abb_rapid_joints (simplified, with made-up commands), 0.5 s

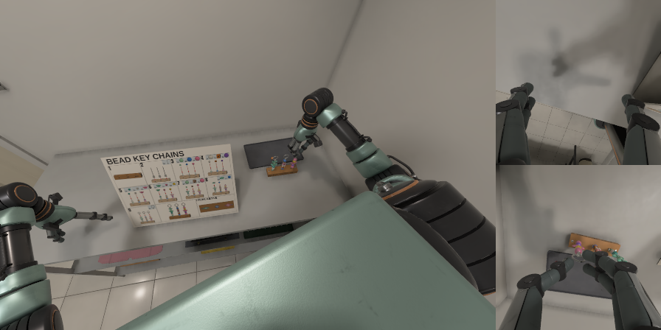R joints 10 50 108 54 -111 -74, 434 -427 948, 0 0 -100, 1 100 0, 12, tips 0 -15 145, 12 14 147, -12 14 147. L joints 24 28 83 27 -108 87, 523 420 875, 0 0 -100, 0 -100 0, 126, tips 0 75 145, 12 -74 147, -12 -74 147. Torso joints 734. Base. Camera 119 -32 1486, 52 -26 -81, -44 -90 0
T_ROB_R: MoveAbsJ [10.0,49.6,108.4,53.8,-111.3,-74.4], v10, fine, tool0;
T_ROB_R: g_MoveTo 12.0;
T_ROB_R: Set_thumb [0.0,-15.3,145.4];
T_ROB_R: Set_index [11.5,13.8,146.6];
T_ROB_R: Set_middle [-11.5,13.7,146.5];
T_ROB_L: MoveAbsJ [24.4,28.0,83.0,26.7,-108.1,86.5], v10, fine, tool0;
T_ROB_L: g_MoveTo 126.1;
T_ROB_L: Set_thumb [0.0,75.1,145.4];
T_ROB_L: Set_index [11.5,-74.1,146.5];
T_ROB_L: Set_middle [-11.5,-74.1,146.5];
Set_torso [734.2];
Set_base [0.0,0.0,0.0];

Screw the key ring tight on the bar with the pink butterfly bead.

T_ROB_R: MoveAbsJ [8.5,49.3,108.2,52.6,-109.8,-133.0], v30, fine, tool0;
T_ROB_R: Set_thumb [0.0,-15.2,145.4];
T_ROB_R: Set_index [11.5,13.9,146.6];
T_ROB_R: Set_middle [-11.5,14.3,146.4];
Set_base [0.0,-0.2,0.0];
